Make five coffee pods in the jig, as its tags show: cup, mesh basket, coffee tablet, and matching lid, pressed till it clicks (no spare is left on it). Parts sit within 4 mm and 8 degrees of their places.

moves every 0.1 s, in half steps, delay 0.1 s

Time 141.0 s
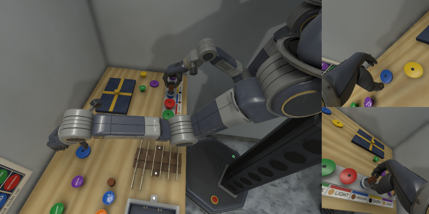C551 R518626386498600500404498529019t515530624i524564626m506564625r489543557l478541552e609617391 L426631306498600500596502471064t515493625i524414626m506413626r490460566l479461559e522606308

R504528501 L502566500
R502524500 L504554501
R502520500 L504536501
L502516500
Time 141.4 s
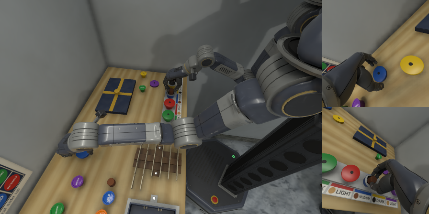C551 R519633385499600500404499529019t515530624i524564626m506564625r489543557l478541552e613618390 L426645306499600500596501471064t515493625i524414626m506413626r490460566l479461559e526609307

R504502501
hold
Rt501505499i499497499m500497499 Lt500496500i500503500m500504500
Rt500502500i500499500m500499500 Lt500488500i500511500m500512500
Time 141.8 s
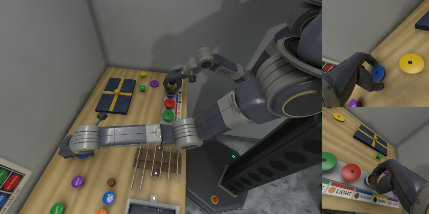C551 R519634386498600500404499529019t515530624i524564626m506564625r489543557l478541552e614618389 L426647306498600500596502471065t515493625i524414626m506413626r490460566l479461559e526609307

Rt500499500i500501500m500501500 Lm500512500
Rt500498500i500502500m500502500 Lt500489500i500510500m500506500
Rt500497500i500504500m500504500 Lt500499499i500501499m500501499
Rt500497500 Lt500495499i499502499m500503498r500500499l500500499
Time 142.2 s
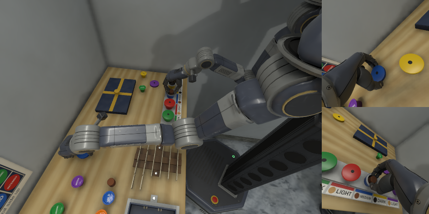C551 R519634386498600500404498529022t515529625i524565626m506565626r489543557l478541552e614618389 L426647306499600500596501471051t515488625i524422626m506422626r490460566l479461559e526609307

Rr500500502l500500502 Lt500493499i499503499m500504498r500500497l501500497
Rl500500503 Lt501491500
Rr501497504l501498505 Lm500503500r500500497
Rr500499503l500499503 Lt500492500r500500497l500500498
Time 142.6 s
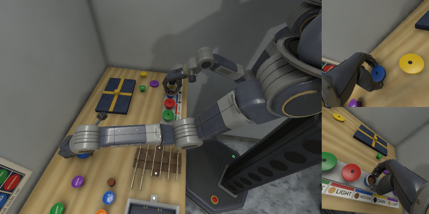C551 R519634386498600500404499529028t515526624i524569626m506568626r490543559l478541554e614618389 L426647306499600500596502471051t515489624i523422625m506423625r490460563l479461557e526609307

Lm500504500l500500498
Rr500500502l500500502 Li500504500r500500497l500500498
Rr500500502 Ll500499498
R502496500t500497500i500502500m500502500r500500502 L502496500
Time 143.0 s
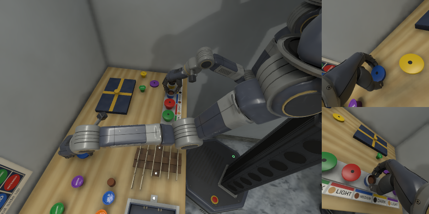C551 R519634386498600500404499529028t515526624i524569626m506568626r490541563l478540558e614618389 L426647306499600500596502471050t515488625i524422625m506423626r490460560l479461554e526609307

R504478502r500500502 L502476500r500499498l500499498
R509458505t500497500i500503500m500503500r500500502l501499501 L502450500
R534450520t500490500i500510500m500510500 L504422502
R558452536t500484500i500516500m500516500r500499501 L507406505500502500500r499498499l500499500
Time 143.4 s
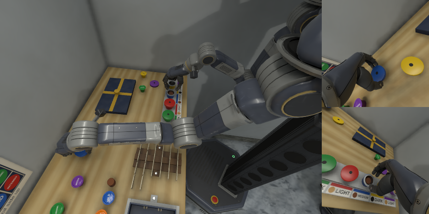C551 R522627388498600500404498529037t515521625i524573626m506573626r490541565l479539560e613618390 L426637306498600500596502471050t515488625i524422625m506423626r490459558l478460552e524608308

R577472546 L529414522500506500500
R584492551 L553436543500508500500
R588500554 L569466557500510500500
R588500554 L576490564500512500500
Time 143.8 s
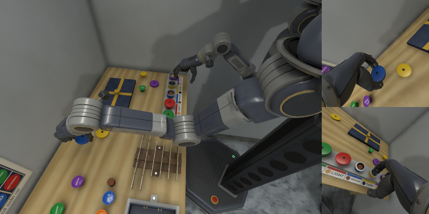C551 R537623397498600500404498529064t515508625i524586626m506586626r490540566l479539560e622619387 L434623313498600500594502467050t515488625i524422625m506423626r490457557l478459552e525608309

R586500553 L580500569500514498500
R584500553 L582500569500514498500
R575500546 L580500567500514500500
R562500538502498500500 L580500567500512500500
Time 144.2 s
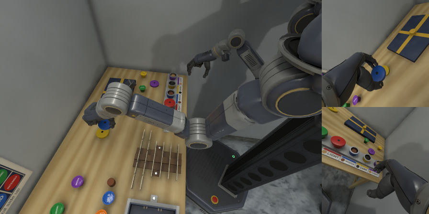C551 R555623409498600500404498529064t515507624i524586626m506586626r490540566l479539560e636619378 L451623328498600500590502457050t515488625i524422625m506423626r490457557l478459552e537614311

R537500523 L580500569500512498500
L580500569502514498500
L578500567502514498500
L578500565500512498500
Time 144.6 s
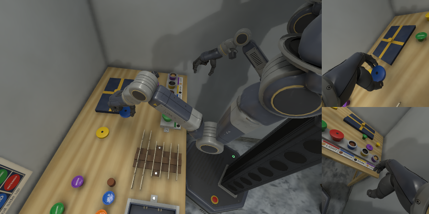C551 R562623413498600501404498528064t515507624i524586626m506586626r490540566l479539560e640618373 L469623343498600501586502448050t515488625i524422625m506423626r490457557l478459552e549617309

L580498567500512500500
L582498567500514500500
L580500567500514500500
L578500567500512500500
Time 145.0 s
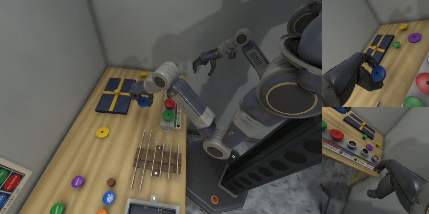C551 R562623413498600501404498528064t515507624i524586626m506586626r490540566l479539560e640618373 L487623358498600501580502440050t515488625i524422625m506423626r490457557l478459552e557619306

L580498567500512498500
L580498567500512498500
L580502567500514500500
L578504567502514500500
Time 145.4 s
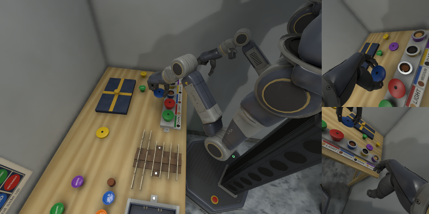C551 R562623413498600501404498528064t515507624i524586626m506586626r490540566l479539560e640618373 L504623374498600501574502433050t515488625i524422625m506423626r490457557l478459552e559619305

L569506559502512500500
L556506548500508500500
L533504526500504498500
Lt501492499
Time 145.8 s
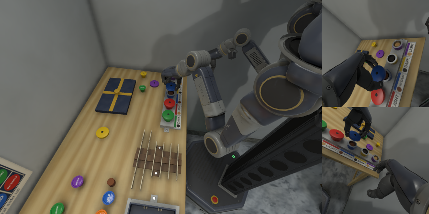C551 R562623413498600501404498528064t515507624i524586626m506586626r490540566l479539560e640618373 L518625386498600501569502427050t515488625i524422625m506423626r490457557l478459552e558619306

L502500498
hold
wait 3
L501500496
hold
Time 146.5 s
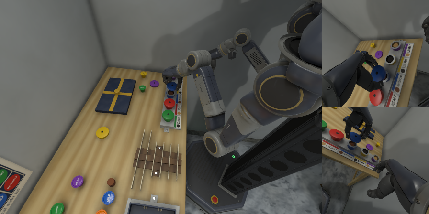C551 R562623413498600501404498528064t515507624i524586626m506586626r490540566l479539560e640618373 L518625386499600501569502427050t515488624i524422626m506423626r490457557l478459552e558619307

hold
hold
L501514496505500507500
L503530494511500511500
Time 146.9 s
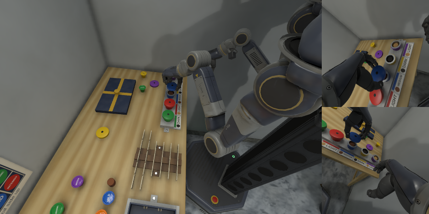C551 R562623413498600501404498528064t515507624i524586626m506586626r490540566l479539560e640618373 L518625386498600502569503427050t515488624i524422626m506423626r490457557l478459552e558619306

L505534493515500512500
L505532495515502512500
L502526496
L502518498502500502500
